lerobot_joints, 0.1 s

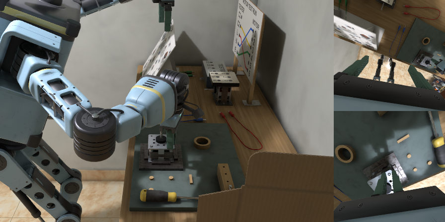R joints 87 64 -66 115 80 -94 75, 442 -326 98, 1 1 -100, -44 -90 -1, 15. L joints 129 13 -71 80 -78 114 -108, 482 46 376, 0 0 -100, 0 -100 0, 110. Torso joints 437. Base. Camera 232 -1248 734, 18 86 -48, 98 -19 3
{"right_j1.pos": 87.0, "right_j2.pos": 63.5, "right_j3.pos": -66.1, "right_j4.pos": 114.8, "right_j5.pos": 79.9, "right_j6.pos": -94.1, "right_j7.pos": 74.7, "right_grip.pos": 14, "left_j1.pos": 129.0, "left_j2.pos": 13.4, "left_j3.pos": -70.9, "left_j4.pos": 80.4, "left_j5.pos": -77.5, "left_j6.pos": 114.4, "left_j7.pos": -107.6, "left_grip.pos": 100, "t1.pos": 436.8, "forward.pos": 0.0, "left.pos": 0.0, "turn_left.pos": 0.0}

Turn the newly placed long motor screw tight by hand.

{"right_j1.pos": 87.2, "right_j2.pos": 63.5, "right_j3.pos": -66.5, "right_j4.pos": 114.9, "right_j5.pos": 79.7, "right_j6.pos": -94.0, "right_j7.pos": 47.4, "right_grip.pos": 14, "left_j1.pos": 129.0, "left_j2.pos": 13.4, "left_j3.pos": -70.9, "left_j4.pos": 80.4, "left_j5.pos": -77.5, "left_j6.pos": 114.3, "left_j7.pos": -107.7, "left_grip.pos": 100, "t1.pos": 436.8, "forward.pos": 0.0, "left.pos": 0.0, "turn_left.pos": 0.0}
